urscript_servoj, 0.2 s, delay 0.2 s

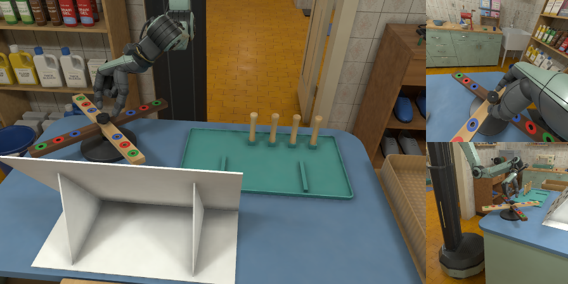R joints 17 17 95 -47 -107 115, 530 -315 987, 29 -35 -89, -76 -64 0, 26, tips 19 25 148, 19 87 150, 8 52 89, -13 48 80. Torso joints 751. Camera 1379 -249 1480, -76 21 -61, 27 96 0
servoj([0.2950, 0.3012, 1.6571, -0.8262, -1.8652, 2.0148])
rq_move(198)
set_thumb([0.019, 0.025, 0.148])
set_index([0.019, 0.087, 0.150])
set_middle([0.008, 0.052, 0.089])
set_ring([-0.013, 0.048, 0.080])
set_torso([0.751])

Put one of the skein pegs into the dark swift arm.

servoj([0.1593, 0.2567, 1.8095, -0.7727, -1.8872, 1.7313])
rq_move(199)
set_index([0.019, 0.088, 0.150])
set_middle([0.008, 0.053, 0.089])
set_ring([-0.013, 0.048, 0.079])
